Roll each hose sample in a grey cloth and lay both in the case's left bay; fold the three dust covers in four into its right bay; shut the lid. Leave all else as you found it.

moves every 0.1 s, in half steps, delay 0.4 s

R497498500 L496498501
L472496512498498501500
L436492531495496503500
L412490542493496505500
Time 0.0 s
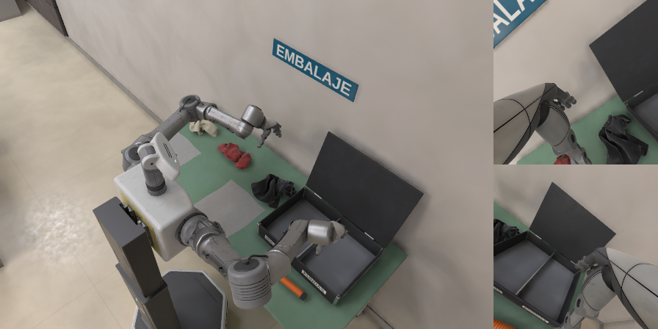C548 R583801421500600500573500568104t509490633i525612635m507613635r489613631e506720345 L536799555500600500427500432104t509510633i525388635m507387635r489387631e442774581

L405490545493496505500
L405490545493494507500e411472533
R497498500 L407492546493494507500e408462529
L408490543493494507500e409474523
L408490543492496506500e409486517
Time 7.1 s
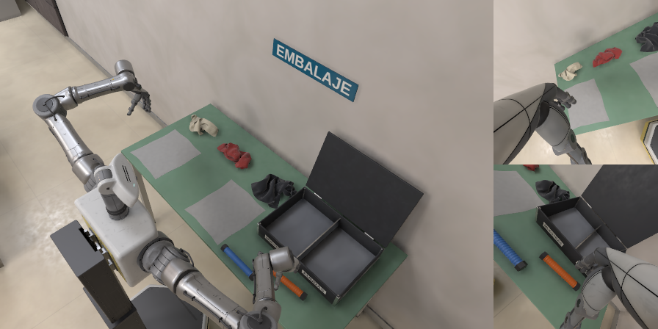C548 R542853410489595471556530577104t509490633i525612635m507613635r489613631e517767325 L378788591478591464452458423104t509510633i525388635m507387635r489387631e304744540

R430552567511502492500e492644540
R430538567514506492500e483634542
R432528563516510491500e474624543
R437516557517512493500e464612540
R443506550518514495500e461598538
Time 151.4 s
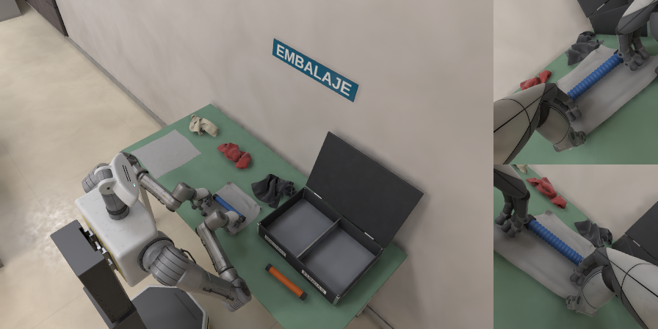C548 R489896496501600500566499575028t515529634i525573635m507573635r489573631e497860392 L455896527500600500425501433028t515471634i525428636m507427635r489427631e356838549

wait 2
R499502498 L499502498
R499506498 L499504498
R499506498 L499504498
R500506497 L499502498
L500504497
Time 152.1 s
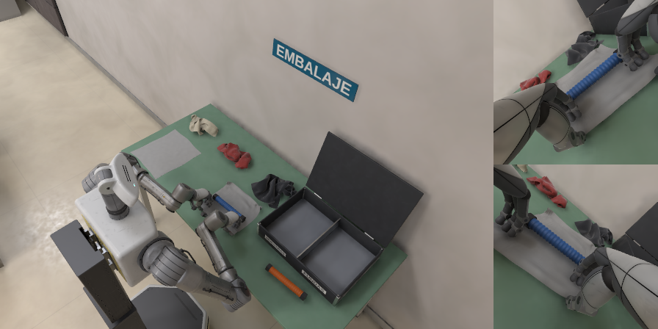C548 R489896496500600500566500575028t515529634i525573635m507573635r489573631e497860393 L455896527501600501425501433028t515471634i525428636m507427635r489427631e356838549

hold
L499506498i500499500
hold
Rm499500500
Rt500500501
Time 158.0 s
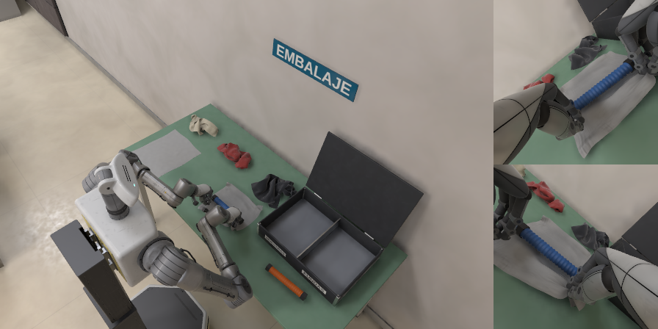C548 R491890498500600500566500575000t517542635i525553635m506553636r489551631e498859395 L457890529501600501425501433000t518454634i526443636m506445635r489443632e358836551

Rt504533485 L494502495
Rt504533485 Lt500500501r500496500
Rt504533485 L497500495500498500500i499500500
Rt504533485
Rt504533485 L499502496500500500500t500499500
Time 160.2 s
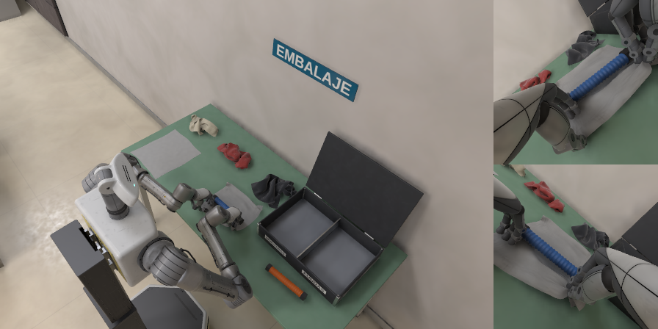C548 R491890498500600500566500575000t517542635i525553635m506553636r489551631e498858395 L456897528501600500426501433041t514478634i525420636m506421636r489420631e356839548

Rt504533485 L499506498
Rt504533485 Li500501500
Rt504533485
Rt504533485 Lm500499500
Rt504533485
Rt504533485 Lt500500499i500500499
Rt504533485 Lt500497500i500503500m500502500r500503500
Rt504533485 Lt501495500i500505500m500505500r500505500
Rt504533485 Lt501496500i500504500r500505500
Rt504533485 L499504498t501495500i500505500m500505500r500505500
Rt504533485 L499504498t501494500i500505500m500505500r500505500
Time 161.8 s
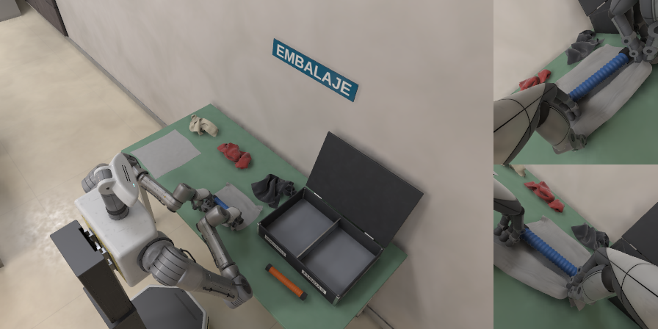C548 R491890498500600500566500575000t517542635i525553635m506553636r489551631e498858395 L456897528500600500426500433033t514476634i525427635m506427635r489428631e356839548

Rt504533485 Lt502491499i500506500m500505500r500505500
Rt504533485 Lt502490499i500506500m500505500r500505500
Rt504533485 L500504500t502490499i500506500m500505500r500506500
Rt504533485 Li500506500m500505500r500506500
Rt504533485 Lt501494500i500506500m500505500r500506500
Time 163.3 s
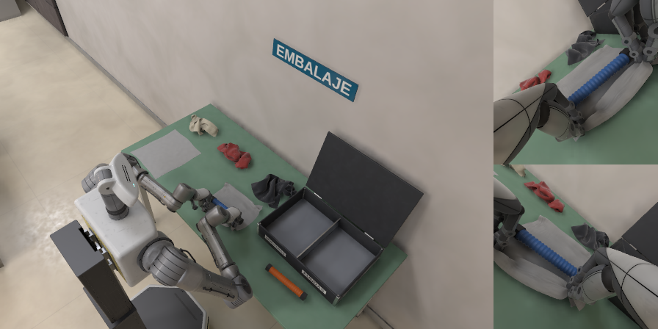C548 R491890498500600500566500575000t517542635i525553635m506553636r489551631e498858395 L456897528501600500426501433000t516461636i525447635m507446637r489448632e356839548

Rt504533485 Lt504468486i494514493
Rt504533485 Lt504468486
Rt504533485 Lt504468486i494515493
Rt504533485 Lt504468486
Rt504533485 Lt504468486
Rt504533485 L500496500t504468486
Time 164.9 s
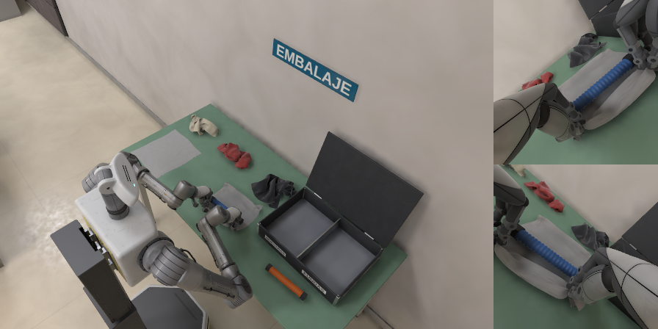C548 R491890498500600500566500575000t517542635i525553635m506553636r489551631e498858395 L457892529501600500426501433000t517459635i526449635m507447636r489448632e357837550

Rt504533485 Lt504468486
Rt504533485 Lt504468486
R503492500t504533485 L503492500t504468486
R508482504500502500500t504533485 L506482505t504468486
R510474507500504500500t504533485 L509474509t504468486
R510470507500506500500t504533485 L511472509t504468486e515480514
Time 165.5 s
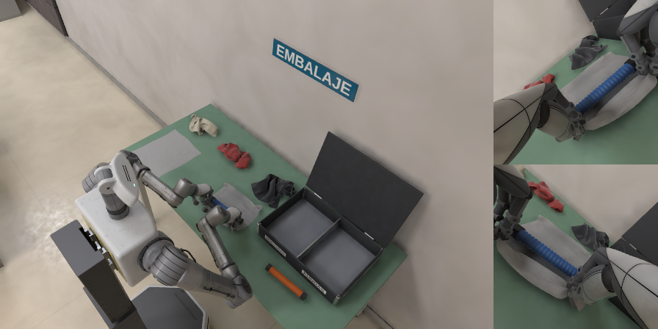C548 R491890498500600500566500575000t517542635i525553635m506553636r489551631e498858395 L458889529501600500426501433000t517459635i526449635m507447636r489448632e358836551

R511474509t504533485 L511476509t504468486
R511484509t504533485 L513486511t504468486
R511492509t504533485 L511492512t504468486
R513492511t504533485 L513492511t504468486
R514492510t504533485 L513490511t504468486
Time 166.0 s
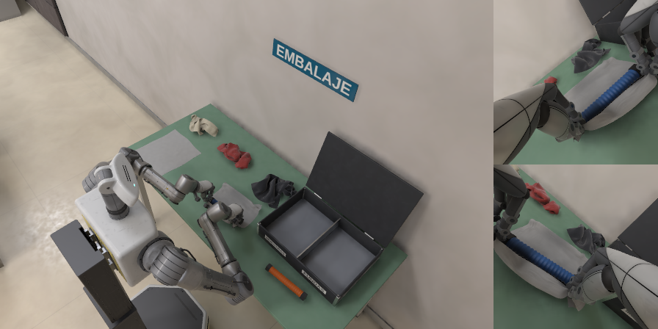C548 R493884500500600500568500573000t517542635i525553635m506553636r489551631e500857399 L460884532501600500426501433000t517459635i526449635m507447636r489448632e360832553

R514492510t504533485 L513492511t504468486
R513494511t504533485 L513496511t504468486
R514500512t504533485 L515500511t504468486
R516504513t504533485 L515502511t504468486
R516504513t504533485 L516504513t504468486
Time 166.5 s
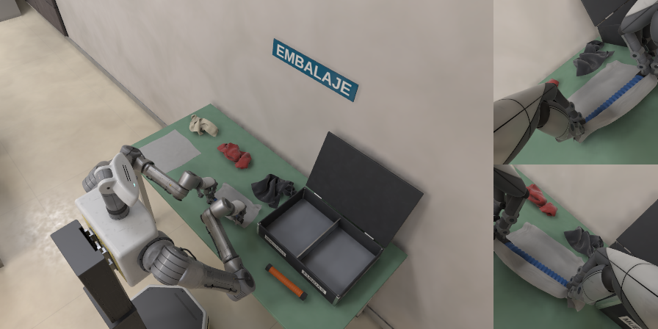C548 R497882504500600500568500573000t517542635i525553635m506553636r489551631e501855402 L464882536500600500426501433000t517459635i526449635m507447636r489448632e363831554

R516504513t504533485 L516504513t504468486
R515504514t504533485 L515504514t504468486
R514504512t504533485e509490509 L514504512t504468486
R514506510t504533485 L514506512t504468486
R514508510t504533485 L513506511t504468486
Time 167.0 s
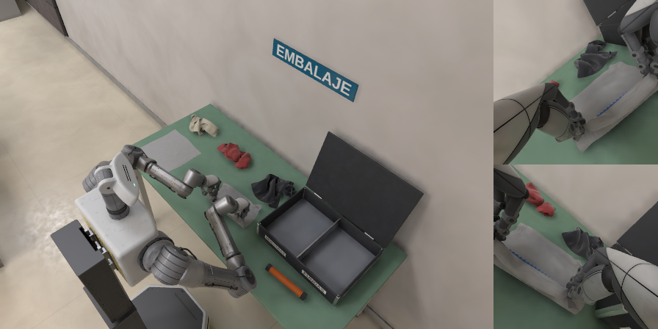C548 R502883508500600500568500573000t517542635i525553635m506553636r489551631e502854405 L468883540500600500426500433000t517459635i526449635m507447636r489448632e366831554

R513508511t504533485 L513508511t504468486e512496504
R513508511t504533485 L513508508t504468486
R513508511t504533485 L513508511t504468486
R509504506t504533485 L510506507t504468486
Rt504533485 Lt504468486
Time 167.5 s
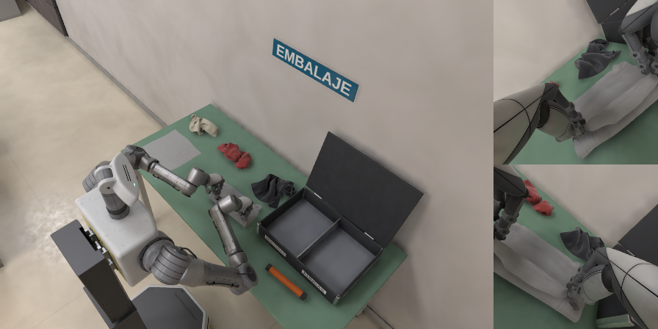C548 R506885511500600500568500573000t517542635i525553635m506553636r489551631e503852407 L472885543500600500426500433000t517459635i526449635m507447636r489448632e368830555

R500500497t504533485 Lt504468486
Rt504533485 Lt504468486
R499498498t504533485 Lt504468486
Rt504533485 L499498498t504468486
R501502502t504533485 L501502502t504468486
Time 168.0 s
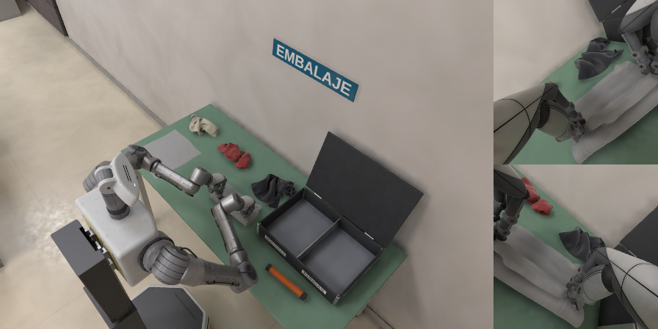C548 R508887513500600500568500573000t517542635i525553635m506553636r489551631e503852408 L474887545500600500426501433000t517459635i526449635m507447636r489448632e370830554

R507512507t504533485 L506510505t504468486
R507516507t504533485 L508514504t504468486
R504514502t504533485 L504514502t504468486
R502514499t504533485 L502514499t504468486
R500510500t504533485 L500510500t504468486
R499508498t504533485 L499508498t504468486
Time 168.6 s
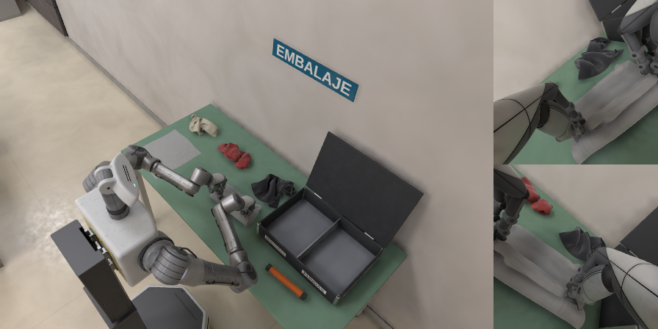C548 R509888515500600500568500573000t517542635i525553635m506553636r489551631e503852409 L475888546501600500426501433000t517459635i526449635m507447636r489448632e371831554

Rt504533485 Lt504468486
Rt504533485 Lt504468486
Rt504533485 Lt504468486
Rt504533485 Lt504468486
Rt504533485 Lt504468486
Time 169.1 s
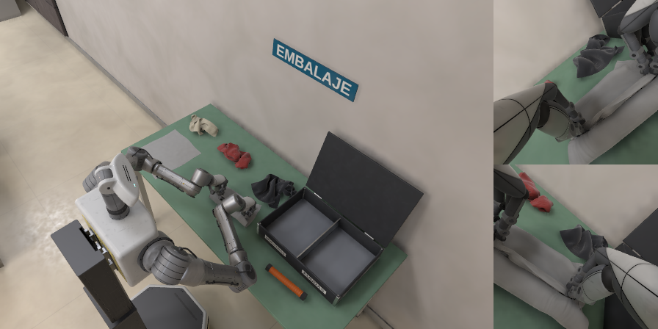C548 R509891515500600500568500573000t517542635i525553635m506553635r489551631e502853409 L476891547501600500426501433000t517459635i526449635m507447636r489448632e371832553

R500502500t503527488i496487494m500495496r500503500 L502498499t503474489i496510495m499507496r500498500
R503502500t501509495i499502499m501506499r500509500 L503500500t501490495i499497499m499495498r500491500
R503502500t499493499i499508499m500514500r500513500 L504500502t499506499i500485501m499485499r500487500
R503500500t498487499i500517500m500515500r500517501 L504498502t498511499i498485500m499484499r500482501
R504498502t497484500i500516499m500515500r500512500 L505498504t497515501i498483500m500486500r500488500
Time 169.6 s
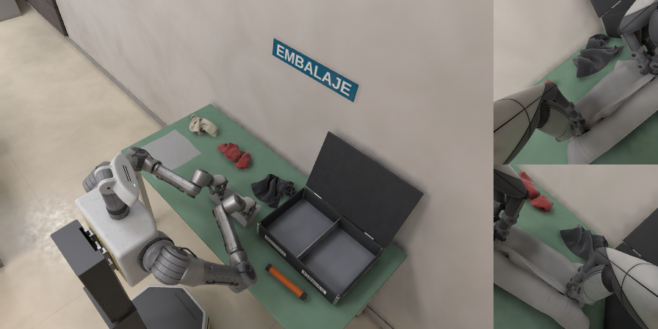C548 R509892515500600500568500573000t517542635i525553635m506553635r489551631e502853409 L476892547500600500426501433000t517459635i526449635m507447636r489448632e371832553

R504498502t498489500i500511500m500507500 L505498504t499508500i499491500m500494500
R504498502t499497501i500502500 L504498502i500496500
R504496502m500499501r500501500 L504496502i500501500
R505488504 L505488504m500501500
R505478504t500501500 L505478504
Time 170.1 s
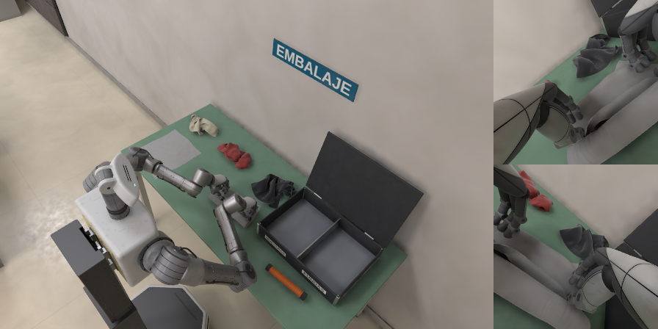C548 R510892516500600500568500573024t515531634i525571635m506570635r489570632e503852409 L477892548500600500426501433023t515469634i525430635m506429635r489430632e372832553

R505474504 L505472504
R505472504e513484511 L505472504t500502500i500498500m500498500r500498500
R515480514t500497500i500503500m500504500r500504500e514480517 L514480512t499505500i500494500m500494500r500494500
R526494526t499494500i500507500m500507500r500507500 L525494524500498500500t499508500i500491500m500491500r500491500
R531504534501498502500t499492500i500508500m500509500r500508500 L530504532e531488502
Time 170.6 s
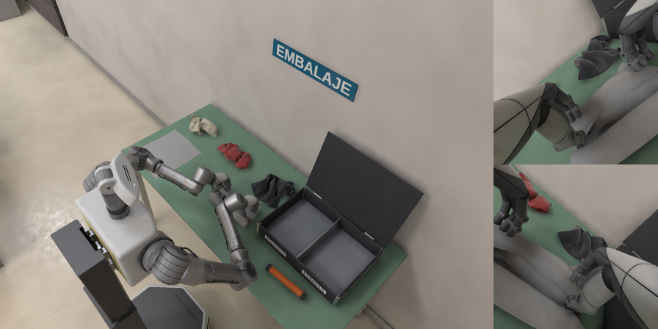C548 R512889517500600500568500573025t515530635i525571635m506571636r489571631e504851411 L479889549501600500426501433024t515470634i525429635m506429635r489429632e373830554

R533504536r500506500 L530506535498498501500
R523502523 L519502523
R510498507 L506498505
hold
hold
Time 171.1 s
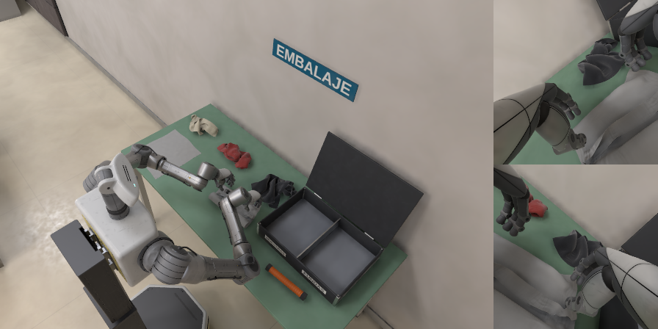C548 R518887524500600500567500574038t514524635i525578635m506578636r489578631e506846417 L485887556500600500426500432040t514477634i525421635m506421635r489420632e379827555

R484486484t500501500i500499500m500499500r500499500 L485486486t500502500i500499500m500499500r500499500
R470476472t500497500i500503500m500502500r500502500 L470474472502500499500t499505500i500495500m500495500r500495500
R463478462505500497500t499494500i500506500m500506500r500506500 L462478463505498497500t499508500i500492500m500492500r500492500
R460486457509500491500t499492500i500508500m500508500r500508500 L458490461510496493500
R459494456509500491500i500506500 L458496458510496490500
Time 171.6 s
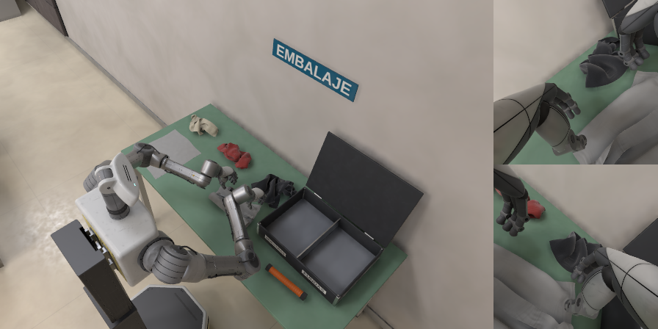C548 R520887526500600500567500574042t514522635i525579635m506580636r489580631e506846417 L486887557500600499427500432041t514478634i525420635m506420635r489420632e378827555

R461498459509500491500e491520460 L458498461509496491500e468520489
R463498458509500491500 L458498461509494491500e469518490
R461496459509500491500 L458498461510494490500
R460496457509502491500 L458496461510496490500
R464496459509502491500 L462496463510496493500
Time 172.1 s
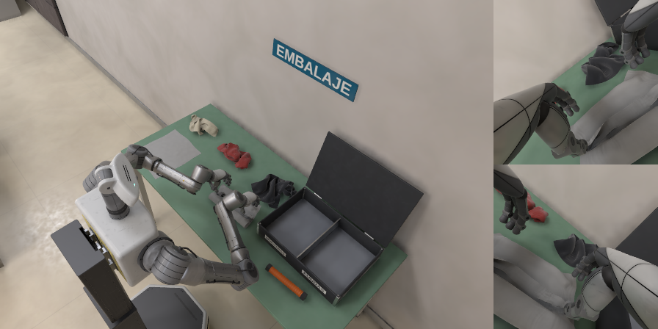C548 R510883516505600507567491573056t513515635i525587635m507587636r489588631e504852406 L476883548506600506429509430057t513486634i525412635m506412635r489412632e368831554

R477498475505500494500 L477498477507498495500
L493502490
hold
hold
R500508500t500501500i500499500m500499500r500499500 L500506500t500499500i500501500m500501500r500501500
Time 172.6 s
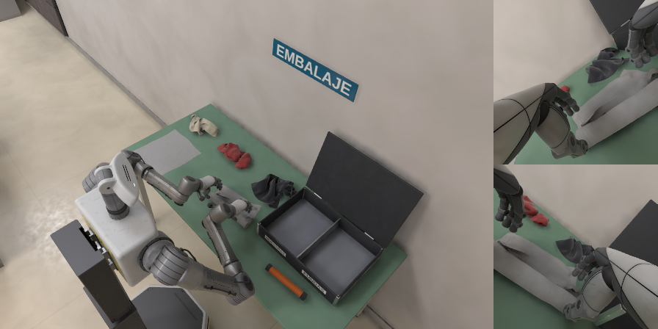C548 R500882506514598516567479572057t513514635i525588635m506588636r489588631e499858396 L465882539514598516433521429057t513486634i525412635m506412635r489412632e360837550

R500516500 L500514500
R501520502 L500520500
R503522500e501500502 L501522502498500501500e504502499
R503522500500502500500e501500502 L503522500e504500499
R503522500 L504520502
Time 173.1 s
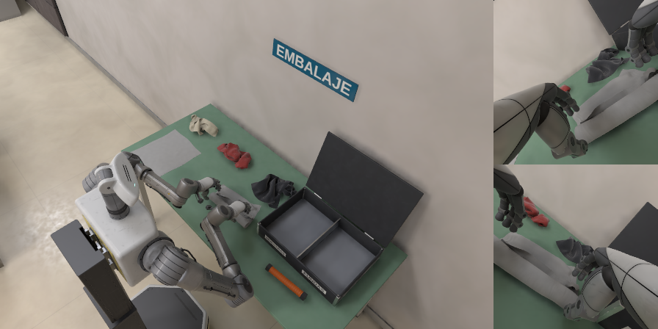C548 R500884506514598515567479572057t513515635i525587635m506587636r489588631e499858396 L465884539514598516433521429057t513485634i525413635m506412635r489412632e360838549

R500522500 L501520502
R500520500 L500520503
R501520502 L501520502
R503518500 L503518500500502500500
R503510500 L502510499
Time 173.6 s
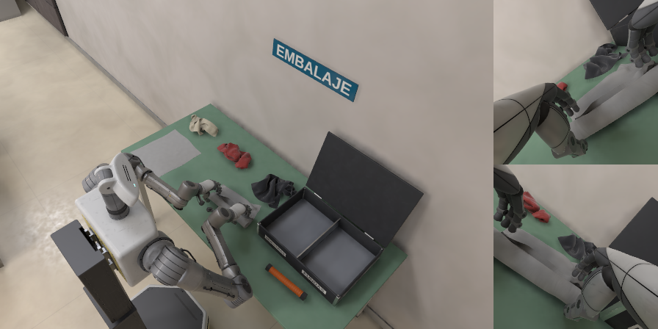C548 R501890506514598515567479571056t513515635i525587635m506587636r489587631e498859395 L466890539514598515433520429056t513485634i525413635m506413635r489413632e360840548

hold
R499498498
L499498498
Rt500502500i500498500m500498500r500498500 Lt500498500i500502500m500502500r500502500
R498498497500502500500t501505500i500495500m500495500r500495500 L499498498500500497500t501495500i500505500m500505500r500505500
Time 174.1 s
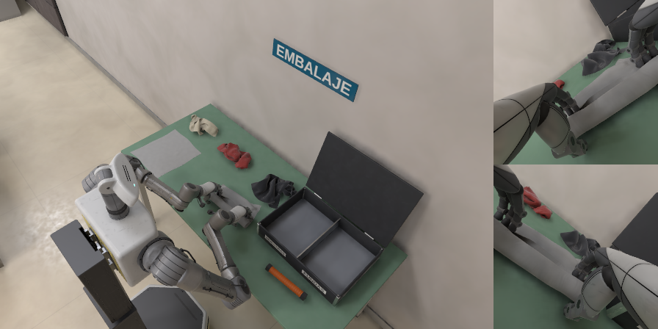C548 R501895507514598515567479571056t513515635i525587635m506587636r489587631e496860395 L466895540514598515432520429056t513485634i525413635m506413635r489413632e360841547

R498498497502502499500t500506499i500497500m500498499 L499498498502500496500
R498498497503500498500t500501500i500499500m500499500r500499500 L499498498505500497500t500497500i500502500m500501500r500505500
R498498497504500495500t500502500i500497500m500497500r500498500 L500500497505500497500t500491500i500504500m500502500r500505500
R498498497505500494500t501504500i500494500m500493500r500495500 L499500496504500495500t500499500i500502500m500503500r500503500
R498500497507500495500t501509500i500490500m500490500r500491500 L498500497505500494500t500497500i500506500m500507500r500505500
R498500497507500495500 L498498497507500493500t500498500i500507500m500509500r500506500
R498500497507500493500t500506499i500497499m500498499r500494500 L498498497507500493500t501495500m500505500
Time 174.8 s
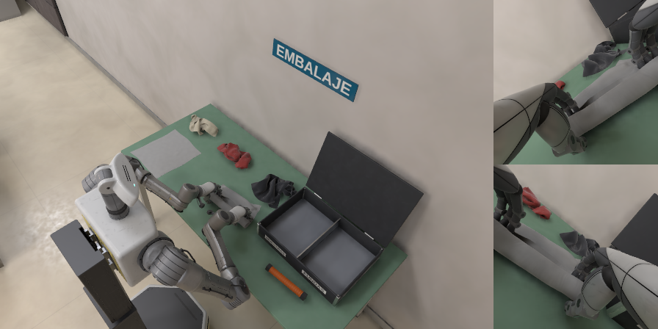C548 R501895507516597516567477570048t513520634i525583635m506584635r489583632e496860394 L467894540516597517433524430047t514480634i525417635m506417635r489418632e359842546

R498500497507500493500t501516496i499492498m500495498r500494500 L498500497505500494500t500497500i500504500m500505500r500505500e499502498
R498500497505500494500t502524494i499487497m500492498 L498500497507500495500t501496500i500505500m500505500
Rt502523494m500492498 L499500498505500497500
R499500498502500499500t502521494 Lt501495500i500504500
Rt502522494m499491498r500498500 Lt500496499m500503499r500502500
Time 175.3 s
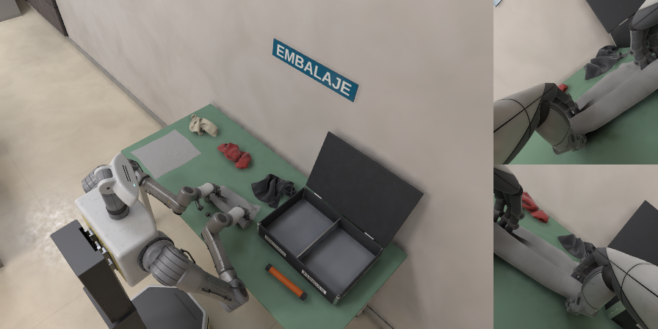C548 R501894507521595522566469569035t514525634i525576635m507577635r489574632e494862392 L466894540522595522435531431035t514476634i525425635m506424635r489426632e357843545

Rt502522494 Lt501487498i499508498m500505498r500505500
Rt502522494 Lt502479495i499513496m500508497
Rt502522494i499487497 Lt502476494i498515496m500509497
Rt502522494m500491497 Lt502476494
Rt502522494 Lt502477494i498514496
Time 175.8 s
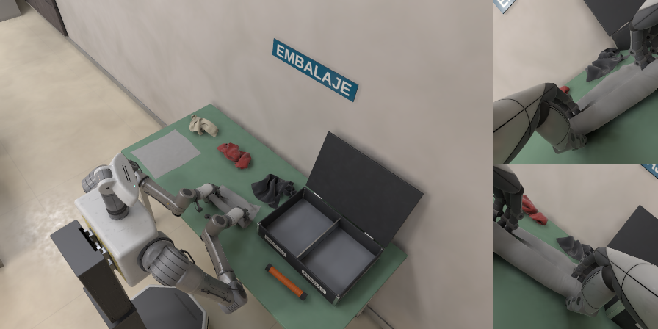C548 R501895507524594524565466568032t515528634i525575636m507576636r488570632e493862391 L466894540524594525435535432034t514476634i525426636m506426636r489429632e357844544

R502500499500500503500t502522494i498486496r500498499 L499500498497500502500t502477494
R506498501491500511500t502522494e514488517 L503498500488500511500t502477494
R508496504479500519500t502522494 L506498505481500521500t502477494
R509496506475500523500t502522493 L507498507476500525500t502477494
R509496506476500525500t502522494 L506498505474500526500t502477494
R506498505476500525500t502522494 L505496507474500526500t502477494
